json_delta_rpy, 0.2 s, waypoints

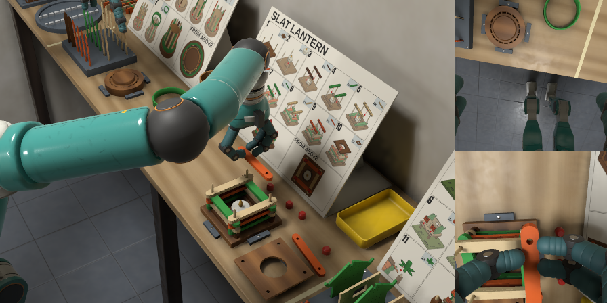R 557 -323 107, 0 0 -100, 99 -12 0, 10, tips 0 -14 130, 12 13 131, -12 13 131. L 509 129 262, 0 0 -100, 0 -100 0, 126, tips 0 75 145, 12 -74 147, -12 -74 147. Base. Camera -110 -1078 953, 49 60 -64, 77 -63 0

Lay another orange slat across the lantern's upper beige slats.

{"right": {"position": {"x": 4.5, "y": -27.2, "z": -1.3}, "rotation": {"roll": -0.3, "pitch": -0.1, "yaw": 0.0}, "grip": 0.00, "thumb": {"thumb_x": 0.0, "thumb_y": 3.8, "thumb_z": -2.3}, "index": {"index_x": 0.0, "index_y": -2.9, "index_z": -1.7}, "middle": {"middle_x": 0.0, "middle_y": -1.9, "middle_z": -1.0}}, "left": {"position": {"x": 0.0, "y": 0.2, "z": 0.5}}}
